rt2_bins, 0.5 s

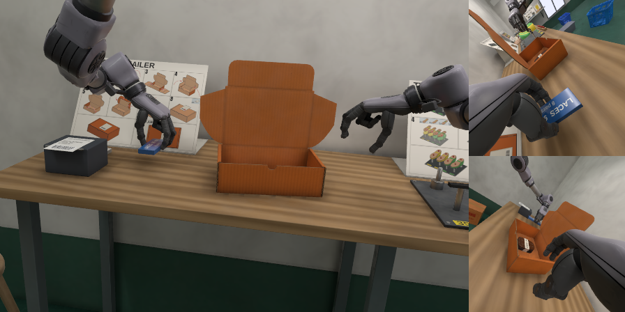R 344 -178 145, 11 32 -94, 32 89 34, 58, tips 15 10 124, 24 83 125, 5 83 125, -11 40 66, -27 38 59. L 408 357 65, 0 1 -100, -1 100 1, 40, tips 15 -19 124, 23 -74 125, 5 -74 125, -12 -42 56, -28 -39 52. Base. Camera -625 -18 371, 95 14 -29, 16 -99 6

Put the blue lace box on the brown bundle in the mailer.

0 128 128 128 128 128 128 103 128 128 128 128 128 128 128 128 128 128 128 128 128 128 128 80 53 159 127 127 142 188 128 128 128 128 128 128 128 128 128 128 128 128 128 128 128 128 128 128
